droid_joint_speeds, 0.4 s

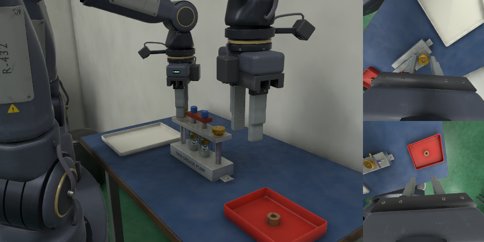R joints -62 7 -58 97 -14 80 6, 388 -245 183, 0 0 -100, 0 -100 0, 42. L joints -80 44 -78 100 24 72 147, 397 77 119, 0 -1 -100, 52 86 -1, 36. Torso joints 380. Base. Camera 130 -674 367, 31 89 -33, 94 -34 -3

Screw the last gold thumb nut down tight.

[0.00, 0.00, 0.00, 0.00, 0.00, 0.00, 0.00, 0.62, -0.01, 0.04, -0.05, 0.00, 0.05, 0.02, 0.22, 0.67, 0.000, 0.000, 0.000, 0.000]
